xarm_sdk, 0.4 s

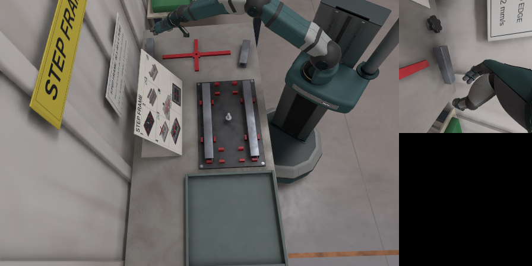R 195 -776 988, -39 -46 -80, 76 -64 0, 53, tips 15 13 124, 21 81 125, 4 81 125. Base. Camera 916 83 2040, -31 -30 -90, -59 80 -7
arm.set_servo_cartesian([195.2, -775.9, 988.2, -179.9, 36.9, 49.9])
arm.set_gripper_position(474)
arm.move_thumb(15.4, 12.8, 124.0)
arm.move_index(20.9, 81.0, 125.1)
arm.move_middle(4.4, 81.5, 125.1)
base.move(0.0, 0.0, 0.0)

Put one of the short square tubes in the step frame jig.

arm.set_servo_cartesian([195.3, -775.8, 988.3, -179.8, 37.0, 49.9])
arm.move_thumb(15.4, 12.7, 124.0)
arm.move_index(20.8, 80.9, 125.1)
arm.move_middle(4.4, 81.3, 125.0)
base.move(114.6, -7.5, -7.9)
